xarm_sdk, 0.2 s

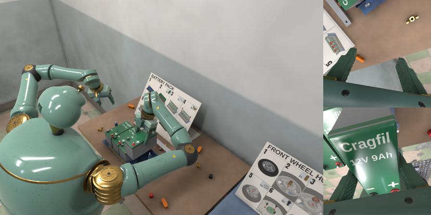R 433 -117 971, -33 9 -94, -27 -96 0, 65. L 530 201 989, 32 -3 -95, -46 87 -19, 69. Base. Camera -185 -624 1800, 66 42 -62, 55 -84 2
right.set_servo_cartesian([432.6, -117.4, 970.7, -179.8, 20.2, -15.5])
right.set_gripper_position(502)
left.set_servo_cartesian([529.8, 200.6, 989.3, -168.9, 15.4, -149.2])
left.set_gripper_position(532)
base.move(0.0, 0.0, 0.0)

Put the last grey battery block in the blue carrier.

right.set_servo_cartesian([433.0, -118.0, 957.1, -179.6, 21.0, -15.7])
right.set_gripper_position(425)
left.set_servo_cartesian([528.8, 200.7, 990.3, -168.9, 15.5, -149.2])
base.move(0.1, -0.2, 0.0)
